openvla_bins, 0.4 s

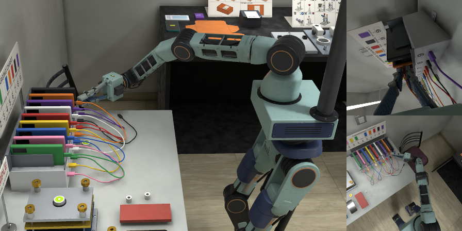R -338 -58 1801, -64 38 -67, -5 85 52, 12. Base. Camera 1041, 4 -85 -53

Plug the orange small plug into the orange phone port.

122 127 128 128 128 128 13 128 128 128
